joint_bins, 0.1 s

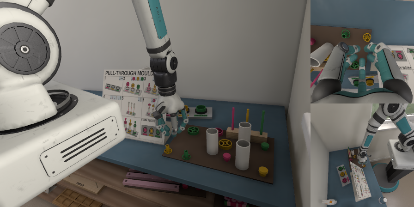R joints -7 38 127 -2 14 -46, 448 44 90, 0 -1 -100, 58 82 0, 27, tips 0 -22 146, 20 -7 146, 12 17 146, -13 17 146, -21 -6 146. Torso joints 684. Base. Camera -2 -375 495, 61 67 -42, 68 -72 -13

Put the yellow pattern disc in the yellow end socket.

126 129 131 125 125 133 43 128 128 128 128 128 128 128 128 128 128 128 128 128 128 128 128 128 128 128
